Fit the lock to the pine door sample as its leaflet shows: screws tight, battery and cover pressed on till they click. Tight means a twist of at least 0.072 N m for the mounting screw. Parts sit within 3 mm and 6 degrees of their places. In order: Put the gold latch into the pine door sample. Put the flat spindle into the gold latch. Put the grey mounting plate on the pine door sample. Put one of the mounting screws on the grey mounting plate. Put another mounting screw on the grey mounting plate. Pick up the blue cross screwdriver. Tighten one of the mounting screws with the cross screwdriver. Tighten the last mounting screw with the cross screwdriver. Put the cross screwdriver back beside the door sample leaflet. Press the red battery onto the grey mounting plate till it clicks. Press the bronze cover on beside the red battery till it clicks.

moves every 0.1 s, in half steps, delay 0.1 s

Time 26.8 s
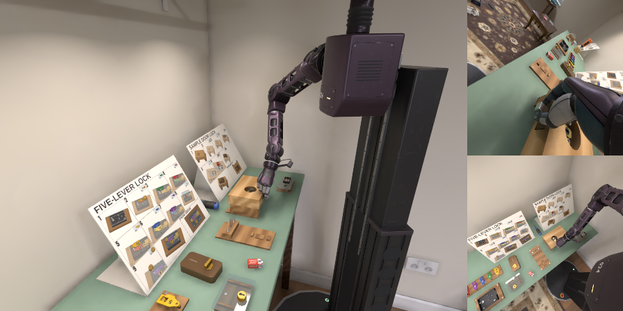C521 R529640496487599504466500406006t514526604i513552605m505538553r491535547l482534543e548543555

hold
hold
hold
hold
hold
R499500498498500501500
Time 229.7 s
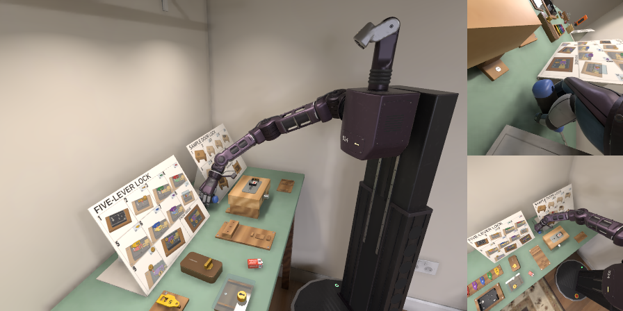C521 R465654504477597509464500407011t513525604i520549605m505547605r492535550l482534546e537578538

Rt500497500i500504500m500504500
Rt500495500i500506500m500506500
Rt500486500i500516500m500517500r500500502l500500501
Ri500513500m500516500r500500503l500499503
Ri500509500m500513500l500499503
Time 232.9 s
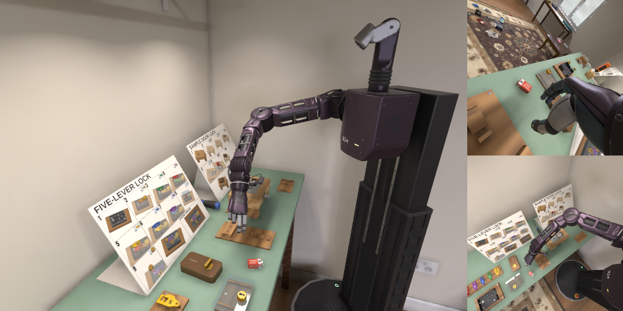C521 R503636432496600500498500400040t513513604i520566606m506566605r492534556l482532550e526563510

R537538425499488494500
R532536438498490496500
R525528452499494498500
R519522463499496498500
R511512480
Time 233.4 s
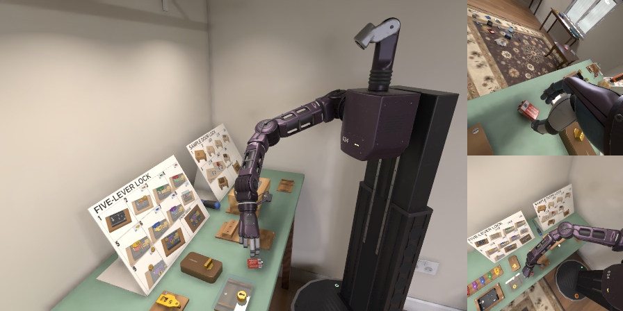C521 R511644417500600500506500400040t513513604i520566606m506566605r492534556l482532550e530572495

R506504493
hold
hold
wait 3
R500500500
hold
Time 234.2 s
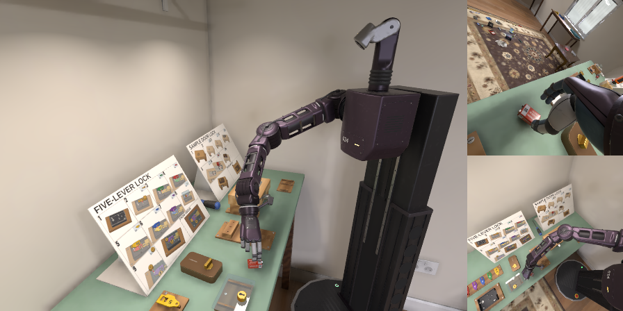C521 R511645416500600500506500400040t513513604i520566606m506566605r492534556l482532550e531573495

hold
hold
R504514498
R504528498501502502500
R504538498501504502500
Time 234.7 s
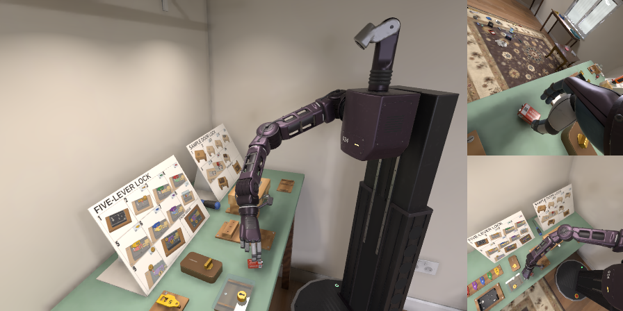C521 R511647416500600500506500400040t513513604i520566606m506566605r492534556l482532550e532575494

R504538498
R504532498
R502524499
hold
R502504499
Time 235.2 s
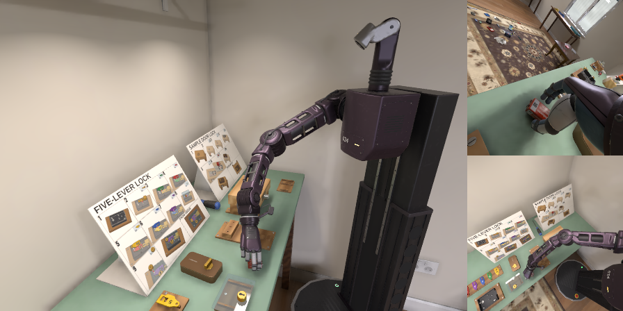C521 R511655416500600500505500400040t513513604i520566606m506566605r492534556l482532550e535580492

hold
Rt500505500i500495500m500495500
hold
Ri500494500m500495500
Rt500504500i500494500m500495500
Ri500494500m500495500
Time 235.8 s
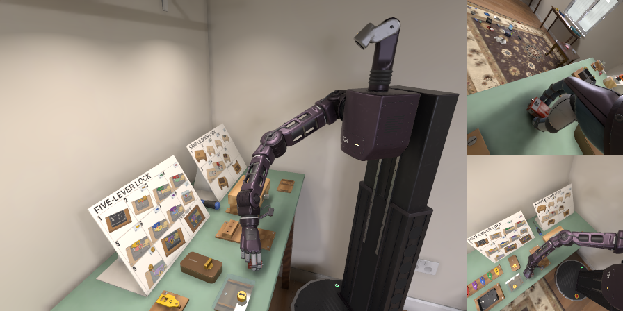C521 R511655416500600500504500400030t513518604i520560606m505560605r492534556l482532550e535581491

Rt500504500i500494500m500495500
Rt500504500i500494500m500495500
Rt500501500i500498500m500499500
Rt500507499i499496499m500498499r500500499l501500499
Rt501513497i499494498m499495498r500500497l501500498
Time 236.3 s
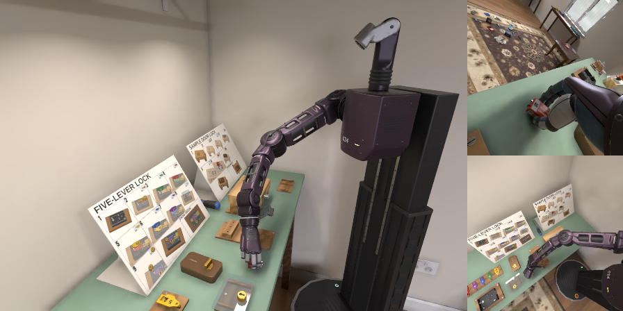C521 R511655416500600500504500400023t513519605i520555606m506556606r492534556l482532550e535581491

Rt502516496i499492497m499493497
Rr500500497l501500498
Rt502516495i499490497m500492497l501500498
Rr500500498
Rt501516496r500500498l500500498
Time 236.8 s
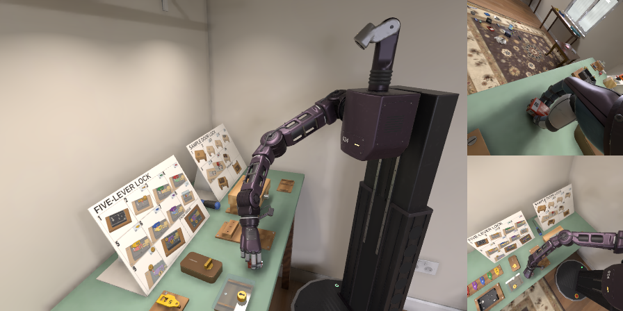C521 R511655416500600500504500400021t513521604i520554605m505555605r492534552l483533547e535581491

hold
Ri498491498r500500498l500500498
R502486499
R503466501r500501498l500501498
R501442513500496500500e473452529
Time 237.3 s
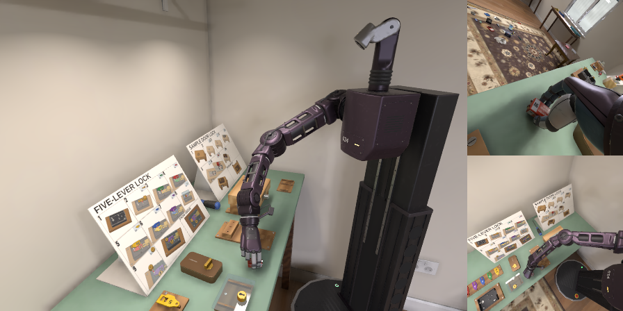C521 R511652416500600500504500400021t512520604i520554606m505554605r492534549l482533544e533578493

R502426530500490500500e468440547
R505414546500484500500e469438564
R508410560502480499500t502517496i499491497r499501499l500501499e475444574
R508406569501476497500e482444580
R508410573499474498500e489450581
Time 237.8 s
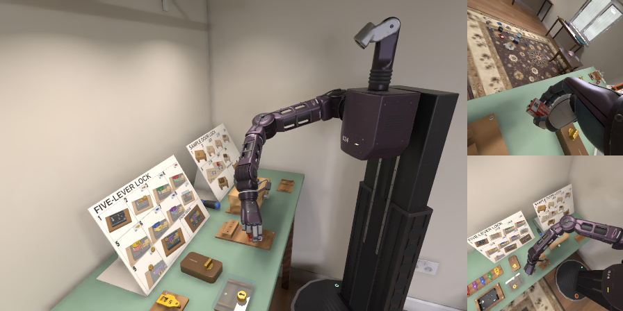C521 R512631429499600500519500402021t512520605i520554606m505554605r491535548l482534543e526563509

R507430582500472500500e497468580
R509456596502466499500e508486584
R509478607501462497500e513496581
R509492612499460498500e520502581
R509498612500460500500e520500572
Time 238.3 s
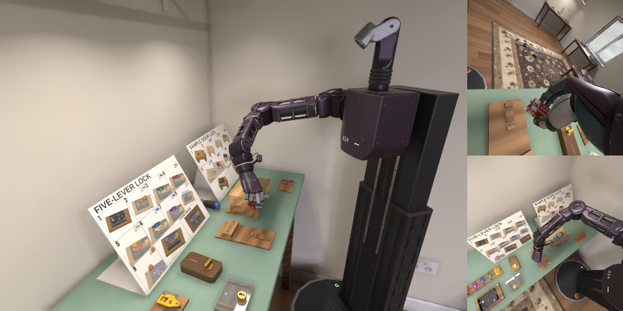C521 R514621454499600500547500412021t512520605i520554606m505554605r491535547l482534543e528559531

R512498613502460499500
R512498613502460499500
R510500613501460497500
R509500612501460497500e527492554
R509500612502462499500e522474547
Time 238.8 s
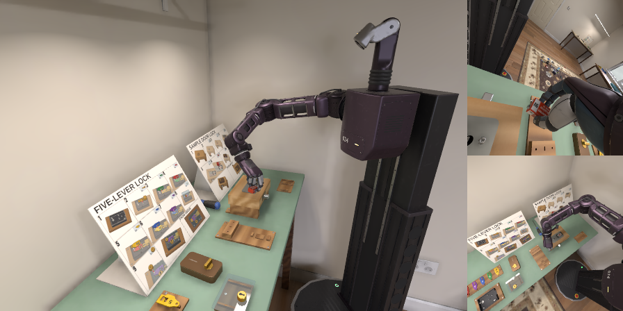C521 R516621484500600499574500433021t512520605i520554606m505554605r491535547l482534543e535558547

R511500611500462500500e521460543
R511500611500460500500e518458536
R509502601502464499500e516460528
R507508586502470499500e510472518
R505518561502478499500e506484508
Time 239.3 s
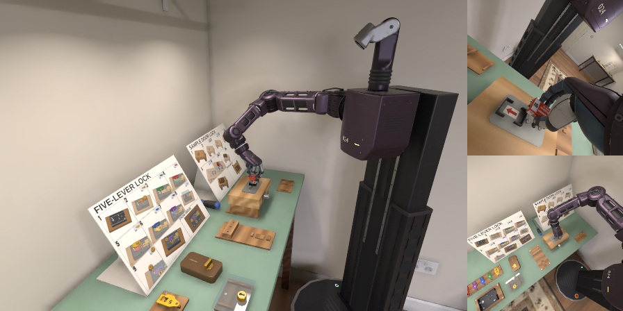C521 R517621510499600499591500459021t512520605i520554606m505554605r491535547l482534543e539548556

R503530533502488499500e499502498
R502526510
R501514502500498500500
Rt503517495m500493498r500501499l500501500
hold
